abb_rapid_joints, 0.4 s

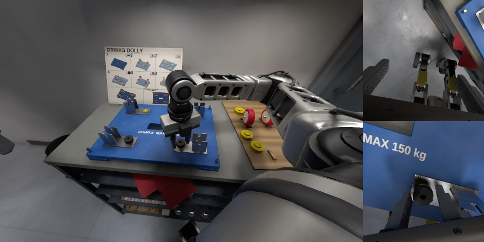R joints 74 56 -73 130 86 -99 83, 333 -193 922, 0 0 -100, -18 -98 0, 40. L joints 119 48 -89 112 118 -104 68, 359 179 1108, 0 0 -100, 0 -100 0, 110. Torso joints 381. Base. Head -34 42. Camera 109 -47 1261, 62 -42 -67, -56 -83 0
T_ROB_R: MoveAbsJ [73.9,56.1,-72.8,129.9,85.5,-98.6,82.9], vmax, fine, tool0;
T_ROB_R: g_MoveTo 39.8;
T_ROB_L: MoveAbsJ [119.4,47.8,-88.6,111.9,117.6,-103.6,67.7], vmax, fine, tool0;
T_ROB_L: g_MoveTo 110.0;
Set_torso [380.5];
Set_base [0.0,0.0,0.0];
Set_head [-34.0,41.9];

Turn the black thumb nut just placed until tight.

T_ROB_R: MoveAbsJ [76.0,56.4,-74.5,129.8,86.6,-97.8,30.3], vmax, fine, tool0;
T_ROB_L: MoveAbsJ [119.7,47.7,-88.4,111.5,117.8,-103.9,67.6], vmax, fine, tool0;
Set_torso [378.1];
